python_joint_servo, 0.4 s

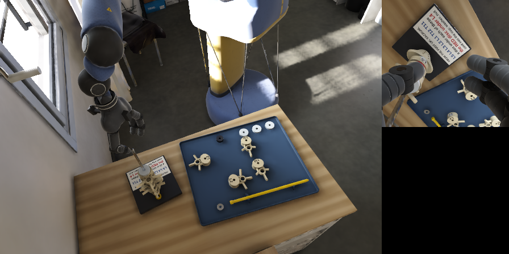R joints 27 133 -60 91 -60 39 -42, 228 -998 244, 5 2 -100, -39 92 -1, 52, tips 0 -38 176, 15 36 178, -15 37 178. Torso joints 505. Base. Camera 742 -1154 935, -46 37 -81, 74 67 -11
arm.servo_j([0.466, 2.321, -1.050, 1.593, -1.045, 0.672, -0.736])
arm.gripper.move(0.052)
arm.move_thumb(0.000, -0.038, 0.176)
arm.move_index(0.015, 0.036, 0.178)
arm.move_middle(-0.015, 0.037, 0.178)
torso.move(0.505)
base.move(0.000, 0.000, 0.000)

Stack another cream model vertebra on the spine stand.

arm.servo_j([0.584, 2.330, -1.053, 1.803, -0.979, 0.614, -0.707])
arm.gripper.move(0.053)
